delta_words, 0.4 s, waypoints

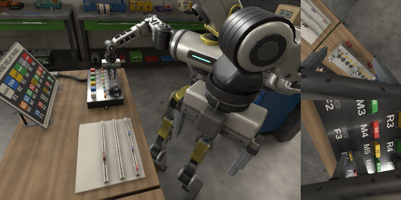R -204 590 959, 0 100 0, -96 0 -26, 20. L 123 266 198, 0 100 0, 75 0 -66, 110. Base. Camera 634, 5 62 78, 100 -8 0

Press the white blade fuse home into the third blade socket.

R up 19 near 11 tipaway 0 L right 0 B500500500
